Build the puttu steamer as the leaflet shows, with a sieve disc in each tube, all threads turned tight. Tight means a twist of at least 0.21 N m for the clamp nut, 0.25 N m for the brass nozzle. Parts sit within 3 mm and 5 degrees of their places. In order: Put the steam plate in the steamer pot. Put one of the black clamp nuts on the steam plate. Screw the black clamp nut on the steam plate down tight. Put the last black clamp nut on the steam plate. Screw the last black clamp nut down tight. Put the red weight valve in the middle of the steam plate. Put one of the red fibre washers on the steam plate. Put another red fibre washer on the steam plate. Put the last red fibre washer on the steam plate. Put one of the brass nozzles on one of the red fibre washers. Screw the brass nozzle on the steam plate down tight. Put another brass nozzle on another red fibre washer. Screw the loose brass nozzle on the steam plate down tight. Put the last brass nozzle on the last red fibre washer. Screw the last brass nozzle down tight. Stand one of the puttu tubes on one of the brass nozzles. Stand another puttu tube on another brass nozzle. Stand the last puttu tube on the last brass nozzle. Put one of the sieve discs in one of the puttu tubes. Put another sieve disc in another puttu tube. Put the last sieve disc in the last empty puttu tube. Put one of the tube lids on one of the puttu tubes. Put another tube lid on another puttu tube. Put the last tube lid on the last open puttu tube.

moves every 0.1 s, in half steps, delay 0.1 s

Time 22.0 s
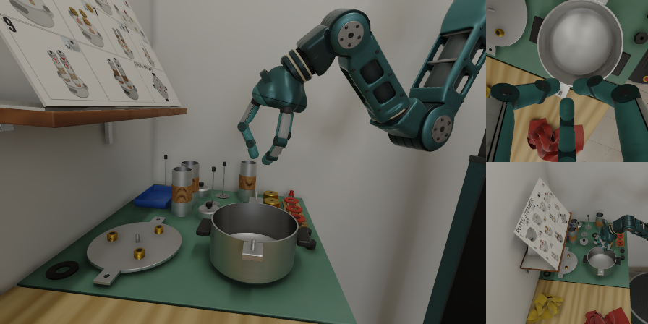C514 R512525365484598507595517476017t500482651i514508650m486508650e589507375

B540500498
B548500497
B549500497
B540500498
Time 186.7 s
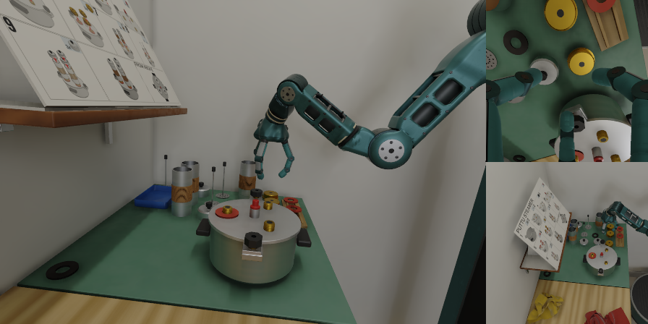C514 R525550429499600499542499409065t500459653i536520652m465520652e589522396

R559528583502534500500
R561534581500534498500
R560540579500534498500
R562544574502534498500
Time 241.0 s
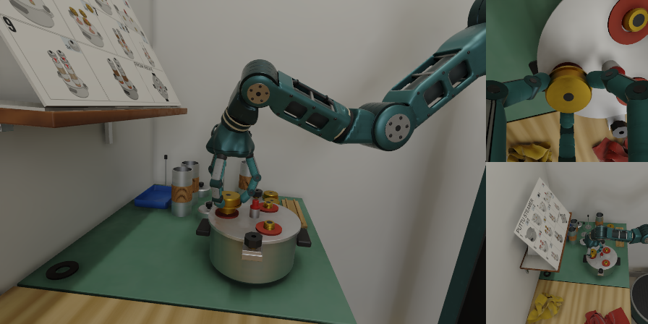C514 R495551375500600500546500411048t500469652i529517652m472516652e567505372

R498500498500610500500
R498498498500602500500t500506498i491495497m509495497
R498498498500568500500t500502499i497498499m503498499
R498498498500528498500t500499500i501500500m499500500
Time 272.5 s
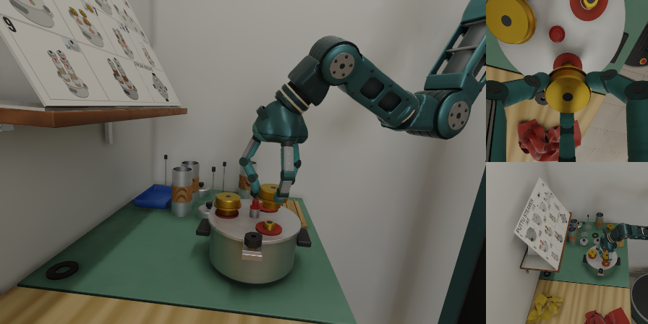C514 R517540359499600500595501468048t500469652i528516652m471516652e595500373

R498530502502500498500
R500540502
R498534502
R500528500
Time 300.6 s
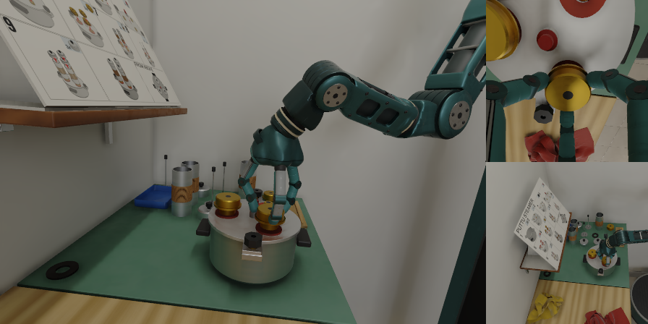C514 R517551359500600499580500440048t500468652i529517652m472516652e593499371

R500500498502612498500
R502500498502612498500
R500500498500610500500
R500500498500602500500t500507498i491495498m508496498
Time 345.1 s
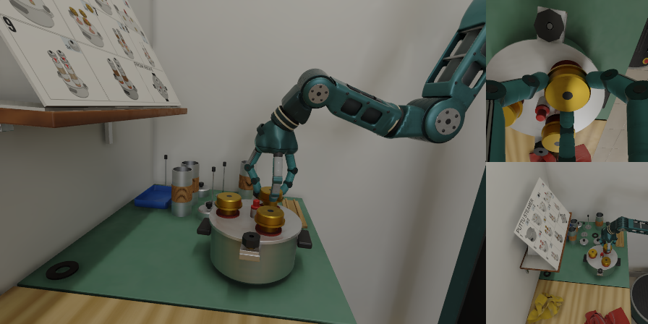C514 R520550385500600499577499437048t500468652i529517652m472516652e597502380

R500500498502610500500
R500500498500610500500
R500498498500610500500
R500498500500602500500
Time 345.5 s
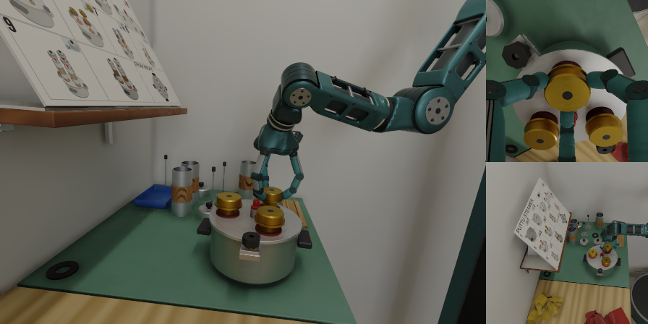C514 R520550385500600500520500402048t500468652i529517652m472516652e589498378

R500498500500566498500
hold
R500498498500504500500
hold
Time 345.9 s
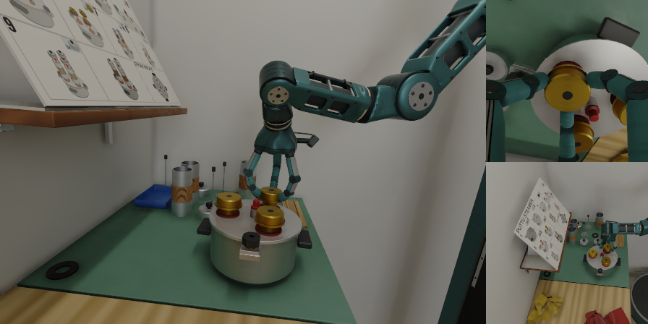C514 R520550385500600500472500404048t500468652i529517652m472516652e580493377

hold
Rt500506498i491495497m509495497
Rt500502499i497498499m503498499
Rt500499500i501500500m499500500
R500498498500492500500t500499500i501501500m499501500
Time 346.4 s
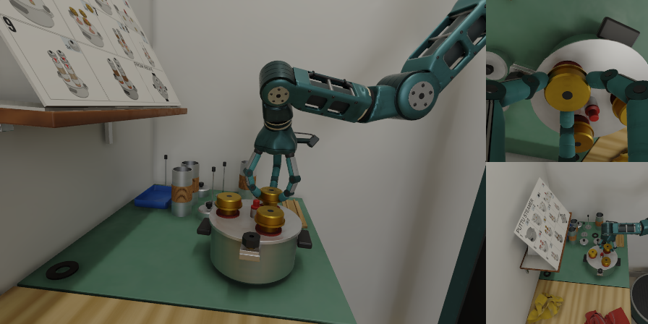C514 R520550385500600500472500404049t500467652i529517652m472516652e580493377

R500500498500456500500t500498500i502501500m498501500
R502500500500418500500t500498500i502501500m498501500
R504502501500396500500i502501500m498501500
R502500502500392500500t500499500
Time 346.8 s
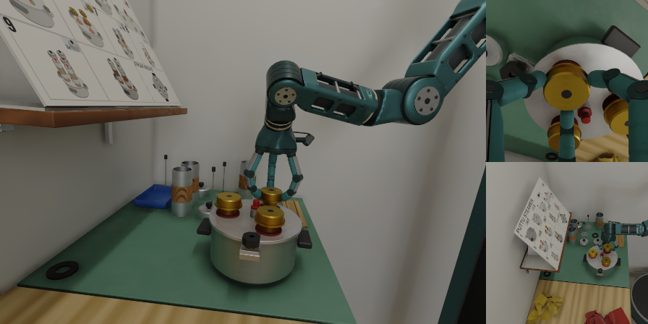C514 R520550384500600500510500400055t500464652i531518652m470517652e588497378

R500500502500390500500m498501500
R500500502500390500500t500502501i498499501m501499501
R502502502500392500500t500504501i496498501m503498501
R502500500500400502500i496498500
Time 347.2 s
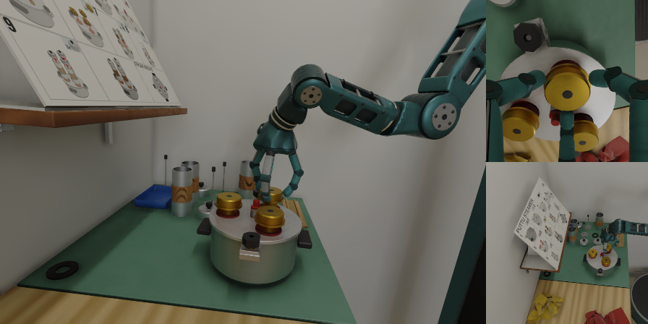C514 R520550384501600500577499436055t500464652i532518652m469518652e599503381

R500500500498434502500t500505500i495497500m504498500
R500500500498472502500t500504498i495497498m504498498
Rt500508497i490494496m509495496
R500502500500508500500t500510496i487492495m513493495
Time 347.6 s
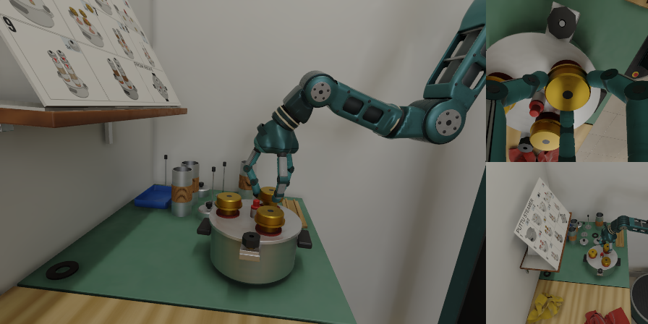C514 R520550385500600500595500470050t500467653i529517653m472516652e602504383

R500500500500544498500m512493496
R500500500500582498500
R500500500500604500500
R502500500502610500500
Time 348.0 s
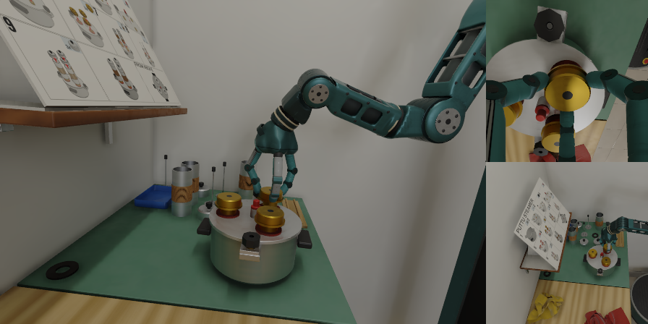C514 R520550385500600499578499437048t500468652i529517652m473516652e597502380

R500500500502612500500
R500500498500610500500
R500500498500610500500
R500498500500602500500t500507498i491495497m508495497
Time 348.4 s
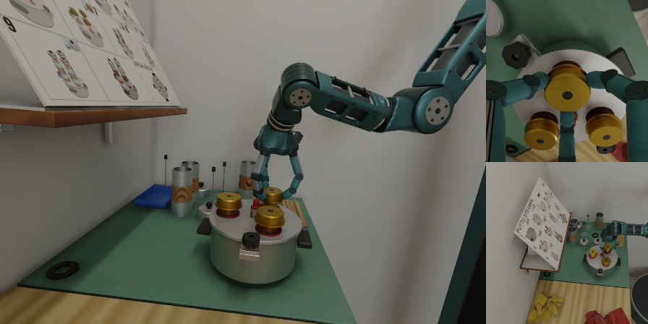C514 R520550385499600500511500401048t500468652i529516652m473516652e586496377

R500498500500568498500t500502499i497498499m503498499
R500498498500528498500t500499500i501500500m499500500
Rt500499500i501501500m499501500
R502498498500490500500t500498500i502501500m498501500
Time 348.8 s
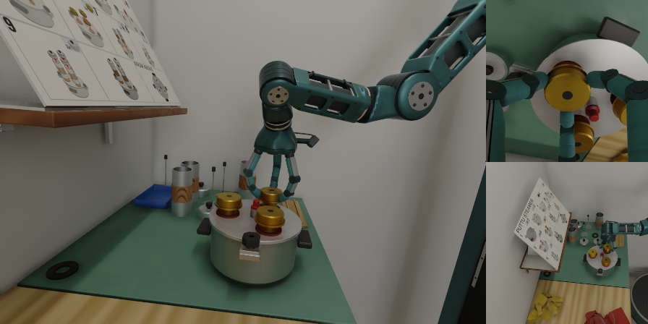C514 R520550385500600500471500404050t500467652i529517652m472516652e580492377

R500500500500454500500t500498500i502501500m498501500
R500500500500416500500t500497500i503501500m497502500
R502502500500396500500t500498500
R502500500500392502500
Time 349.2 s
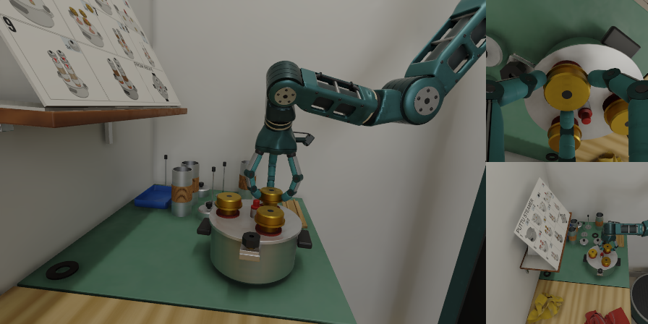C514 R520550384501600500510500400056t500463652i532518652m469518652e588497378

R502500502500390502500t500499500
R500500502500390500500t500502500i498499500m502499500
R500500502500392500500t500505500i496498500m504498500
R500500500500400502500
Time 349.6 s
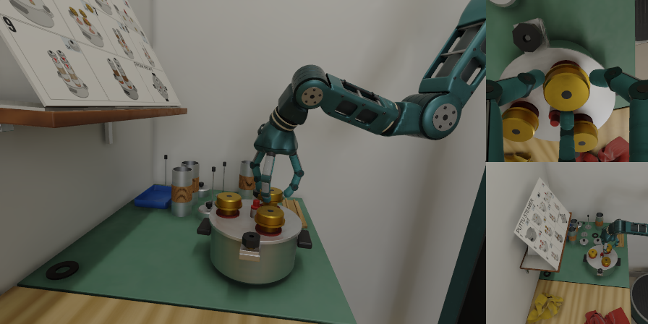C514 R520550384501600500577499436057t500463652i532519652m468518652e599503381

R500500502500434502500t500504500i496498500m504498500
R500502502498472500500t500501500i499499500m501500500
Rt500504498i494497498m505497498
R500502500500508500500t500508497i489494496m510494496
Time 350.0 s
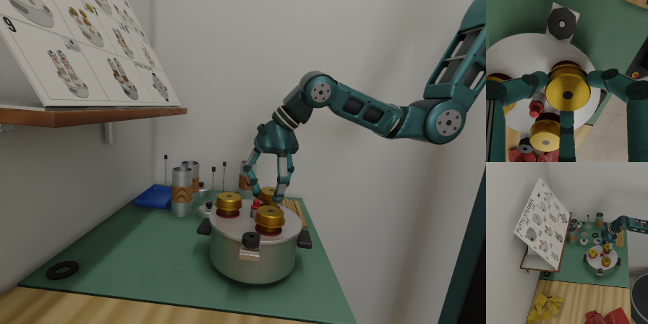C514 R520550385500600500595500470051t500467652i530517653m471517652e602504383

R500500500500544500500t500510497i487493495m513493495
R502500500500582500500t500509498i488493496m512493496
R500500500500604500500
R500500498502610500500
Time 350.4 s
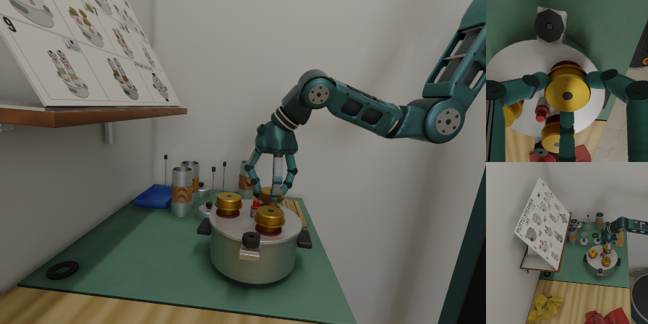C514 R520550385500600499578500437048t500468652i528516652m472516652e598502380

R500498498502610500500
R500498498500610500500
R500500498500610498500
R500498498500604498500
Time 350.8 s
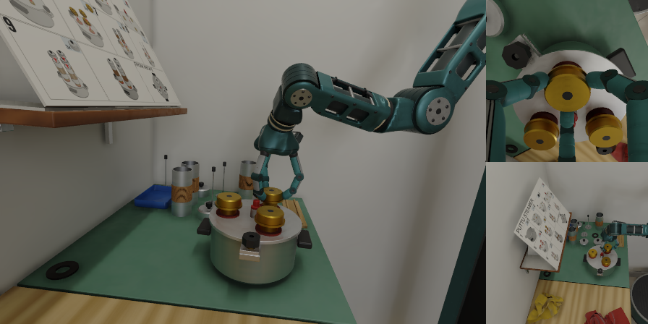C514 R520550385499600500511500401048t500468652i529516652m472516652e586496377

R500498498500566500500
R500498498500526500500
hold
hold
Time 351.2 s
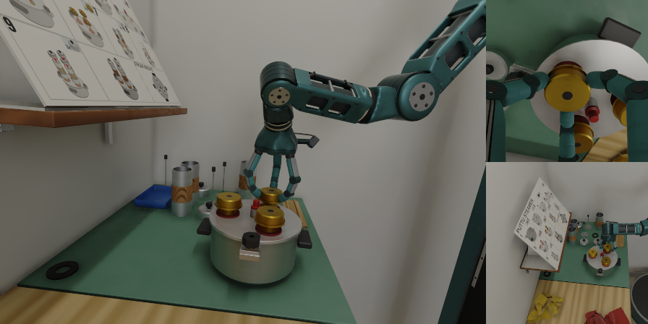C514 R520550385500600501472501404048t500468652i529516652m472516652e581493377

Rt500507498i491495497m508495497
Rt500502499i497498499m503498499
Rt500499500i501500500m499500500
R500498498500492500500t500499500i501501500m499501500
R500500498498456500500t500498500i502501500m498501500
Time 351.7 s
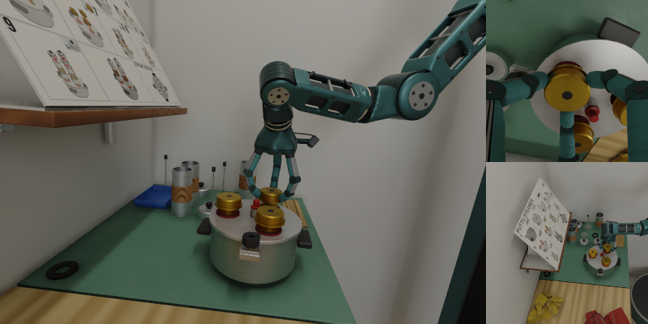C514 R520550385500600500472500404051t500466652i530517652m471517652e581493377

R500500500498418500500t500498500i502501500m498501500
R502500502500396500500t500498500i502501500m497502500
R502500502502392500500t500498500m498501500
R502502500500390500500m498501500
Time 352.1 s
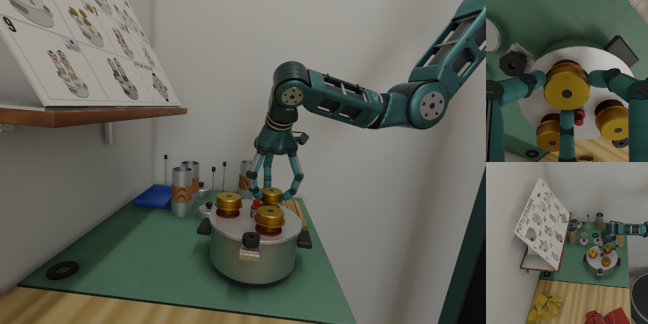C514 R520550384500600500529500404056t500463652i532518652m469518652e591499378

R502502502500392502500t500503500i498499500m502499500
R500500502500392502500t500505500i496498500m503498500
R500500502500400502500t500505500
R500500502500434500500t500505500i496498500m503498500
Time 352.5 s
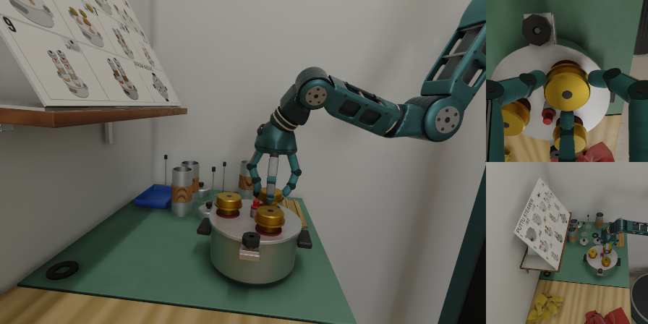C514 R520550384500600500587500451053t500466652i530518652m470517652e601503382

R500502500498472500500t500501500i499499500m500500501
Rt500505499i495497499m505497499
R500500498500508500500t500508497i490495497m510494497
R502500500500544500500t500510496i487492495m513493495
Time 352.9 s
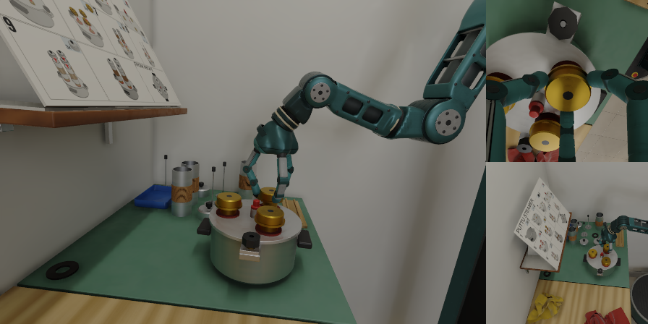C514 R520550385500600500595500470050t500467653i530517653m471517652e602504383

R502500500500582500500
R502500500500604500500m511494496
R500500498502612500500
R500500498502612500500
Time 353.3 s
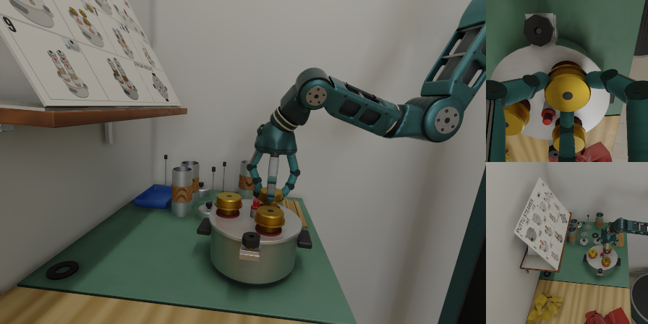C514 R520550385500600499565500424048t500468652i529516652m472516652e595501379

R500498498500612500500
R500498498500610500500
R500498498502604498500t500507498i491495497m508495497
R500498498502568498500t500502499i497498499m503498499
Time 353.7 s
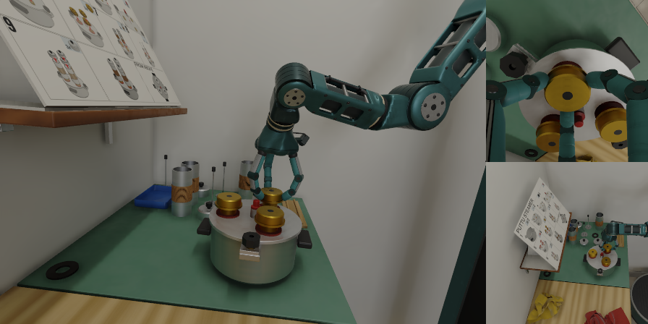C514 R520550385499600499502499400048t500468652i529516652m472516652e586496378

R500498498500530498500t500499500i501500500m499500500
Rt500499500m499501500
R500498498500492500500t500499500i501501500m498501500
R500500500500456500500t500498500i502501500m498501500
